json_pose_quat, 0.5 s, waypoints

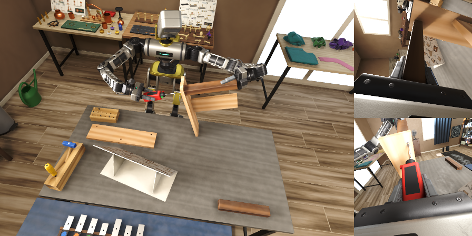R 528 7 1094, 0 98 -17, 100 0 3, 42. L 509 380 1228, 39 -86 -32, -3 33 -94, 36. Base. Camera 1331 177 1921, -63 -2 -78, -12 99 8
{"right": {"position": [0.528, 0.007, 1.094], "rotation": [0.447, -0.534, -0.549, -0.462], "gripper": 0.042}, "left": {"position": [0.509, 0.380, 1.228], "rotation": [0.157, -0.127, 0.801, -0.563], "gripper": 0.036}, "base": [0.000, 0.000, 0.000]}

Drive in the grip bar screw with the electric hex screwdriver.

{"right": {"position": [0.525, 0.017, 1.099], "rotation": [0.460, -0.534, -0.545, -0.455], "gripper": 0.032}, "left": {"position": [0.509, 0.371, 1.227], "rotation": [0.157, -0.110, 0.801, -0.566], "gripper": 0.000}}
